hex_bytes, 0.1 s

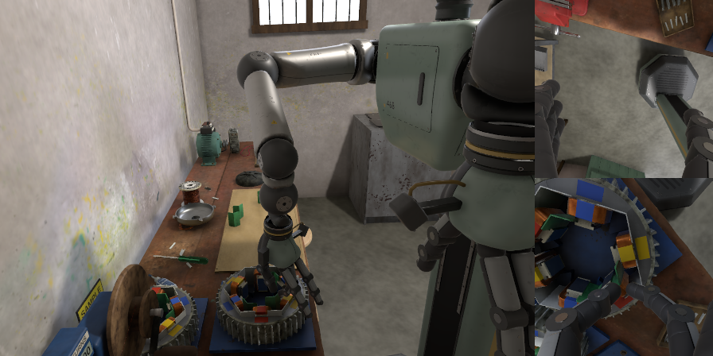R 1 527 632, -4 100 3, 77 5 -63, 5, tips 0 -12 145, 23 93 137, 0 10 146, -23 96 135. L 187 249 266, 0 100 0, -16 0 99, 126, tips 0 76 145, 23 -74 147, 0 -74 147, -23 -74 147. Base. Camera 649, -2 38 93, 100 4 0

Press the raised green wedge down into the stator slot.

7FD8028068047E05A4F3280080080080080D7F5800800800800800800800800800800800800000800800800800800800800800800800800800800800800
